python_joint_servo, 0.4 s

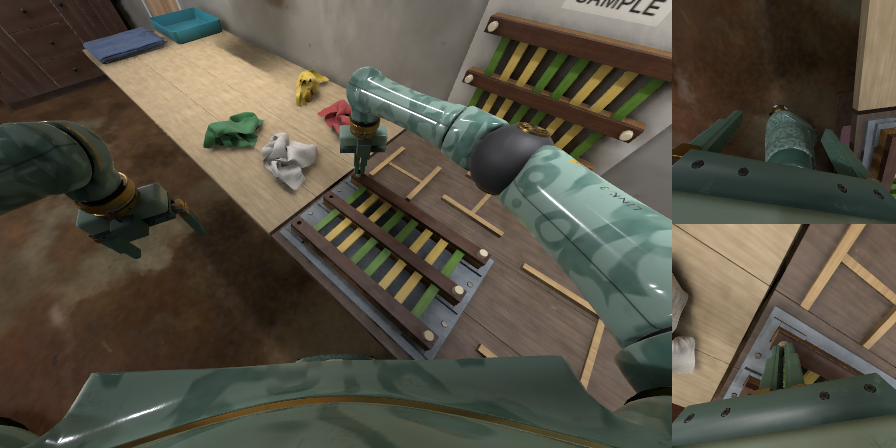R joints 86 6 -81 47 107 -105 75, 619 -84 75, 1 -1 -100, -2 -100 1, 5. L joints 66 74 -62 129 118 -113 113, 375 324 128, 0 0 -100, 39 -92 0, 110. Torso joints 296. Base. Camera 151 -2 518, 54 -2 -84, -3 -100 0
right.servo_j([1.494, 0.104, -1.411, 0.819, 1.873, -1.830, 1.304])
right.gripper.move(0.005)
left.servo_j([1.160, 1.287, -1.082, 2.247, 2.064, -1.981, 1.972])
left.gripper.move(0.110)
torso.move(0.296)
base.move(0.000, 0.000, 0.000)

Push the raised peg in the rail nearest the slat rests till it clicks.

right.servo_j([1.491, 0.104, -1.411, 0.815, 1.873, -1.832, 1.304])
right.gripper.move(0.007)
left.servo_j([1.164, 1.285, -1.082, 2.245, 2.069, -1.985, 1.974])
